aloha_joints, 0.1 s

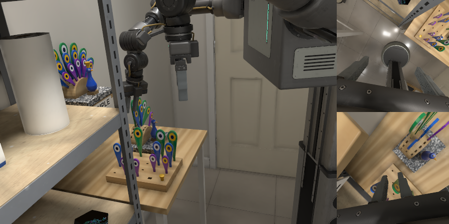R joints 90 35 -114 98 -65 -17 24, 566 -292 226, 23 -8 -97, -78 -61 -13, 24. L joints 120 22 -100 138 -70 20 -153, 362 139 440, 0 0 -100, 0 -100 0, 110. Torso joints 903. Base. Camera 382 836 663, 2 -93 -38, -100 1 -8
[2.093, 0.375, -1.743, 2.400, -1.223, 0.343, -2.668, 1.00, 1.579, 0.613, -1.985, 1.706, -1.128, -0.291, 0.426, 0.22, 0.903, 0.000, 0.000, 0.000]

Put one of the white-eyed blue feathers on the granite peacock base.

[2.093, 0.374, -1.743, 2.399, -1.223, 0.343, -2.668, 1.00, 1.539, 0.462, -2.020, 1.674, -1.119, -0.410, 0.324, 0.22, 0.904, 0.000, 0.000, 0.000]
